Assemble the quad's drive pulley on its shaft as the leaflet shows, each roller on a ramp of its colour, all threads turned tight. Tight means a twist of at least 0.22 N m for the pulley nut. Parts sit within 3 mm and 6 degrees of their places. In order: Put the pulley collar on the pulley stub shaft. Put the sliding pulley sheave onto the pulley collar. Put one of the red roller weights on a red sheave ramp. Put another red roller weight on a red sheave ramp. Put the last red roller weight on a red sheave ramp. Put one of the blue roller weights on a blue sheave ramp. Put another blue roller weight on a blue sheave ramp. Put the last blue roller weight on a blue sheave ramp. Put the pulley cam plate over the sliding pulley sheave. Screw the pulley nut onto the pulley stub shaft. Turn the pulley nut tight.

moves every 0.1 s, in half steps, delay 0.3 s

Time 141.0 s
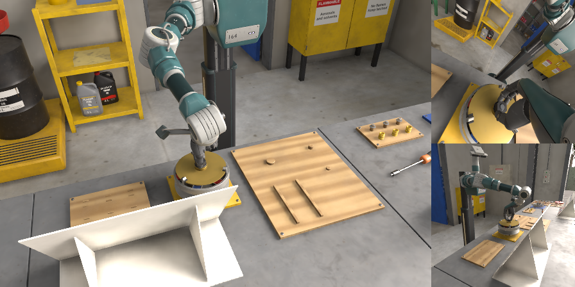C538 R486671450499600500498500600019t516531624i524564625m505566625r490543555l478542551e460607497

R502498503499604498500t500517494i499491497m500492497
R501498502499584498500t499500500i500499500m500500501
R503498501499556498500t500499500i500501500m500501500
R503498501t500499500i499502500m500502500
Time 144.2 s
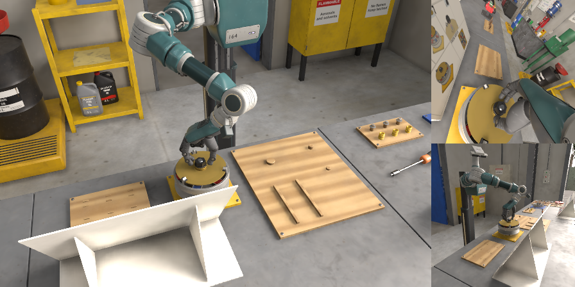C538 R487671450500600500400500504037t515521624i524573626m506573625r490540566l479539559e454598499

R502500506502384499500e404512547
R500498504500386500500t500501501i500497500m500498501
R499498503500406500500t500504501i500495500m500496501
R501498502499430498500t500504500i500494500m500495500
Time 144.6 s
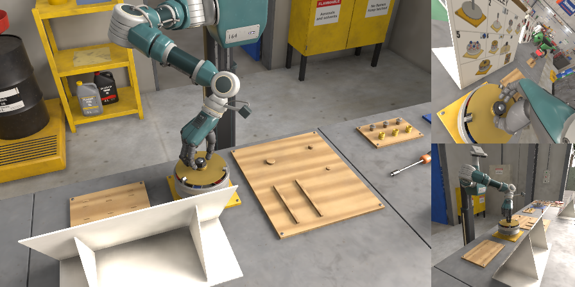C538 R487671450500600500436500423037t515521624i524573626m506573625r490540566l479539559e434595507

R501498502499462498500t500506500i500494500m500494500
Rt500505500i500494500m500494500
Rt500504500i500499500m500499500
Rt500505500
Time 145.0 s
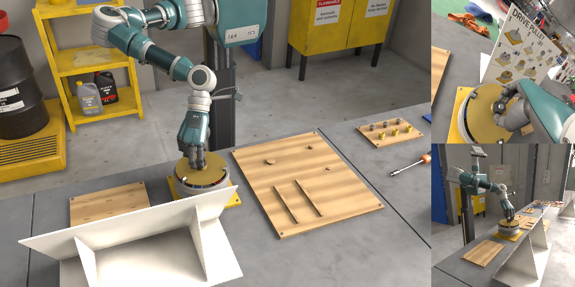C538 R487671450499600500481499402029t515524625i524568626m506569626r490540566l479539559e423598514

Rt500508498i499494499m500494498
R502500503500504500500t502520493i498486496m500487495r500500497l500501498
R501500502500522500500t503531487i497480493m499481492l501500497
R502500503500548500500t504534484i497479492m499480491r500500497l501501497
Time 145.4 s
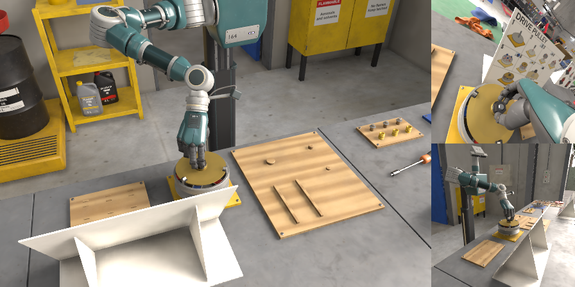C538 R487670450499600499484499401024t515528625i524568626m506568626r490540566l479539559e422598515

R502498503500580500500t505534485r500500497l501501497
R501498502500602500500t505534485r500500497
R503498501500614500500r500500497l500500498e594494447
R503498501499618503500i497481493r500500497l500500498
